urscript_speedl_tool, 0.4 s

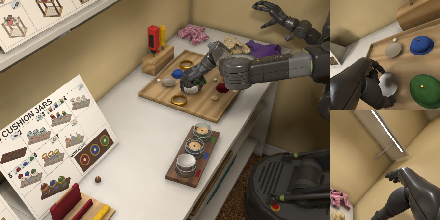R 466 843 1790, -70 41 59, -43 -90 11, 96, tips 15 -12 123, 21 106 124, 4 106 125, -13 107 122, -28 104 102. L 113 1002 1401, -2 100 0, 100 2 5, 40, tips 15 -10 124, 15 -85 125, 6 -43 71, -10 -40 63, -21 -39 57. Base. Camera 1025, 0 63 78, 100 0 0

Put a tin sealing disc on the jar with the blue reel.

speedl(in_tool([0.000, 0.000, 0.000, 0.00, 0.00, 0.00]), a=5) # right
rq_move(0) # right
set_thumb([0.000, 0.000, 0.000]) # right
set_index([0.000, 0.000, 0.000]) # right
set_middle([0.000, 0.000, 0.000]) # right
set_ring([0.000, 0.000, 0.000]) # right
set_little([0.000, 0.000, 0.000]) # right
speedl(in_tool([0.000, -0.001, -0.021, 0.00, 0.00, 0.00]), a=5) # left
rq_move(188) # left
set_thumb([0.000, 0.000, 0.000]) # left
set_index([-0.001, 0.003, 0.000]) # left
set_middle([0.000, 0.000, -0.004]) # left
set_ring([0.001, -0.002, -0.001]) # left
set_little([0.000, -0.003, -0.002]) # left
set_base([0.000, 0.000, 0.000])
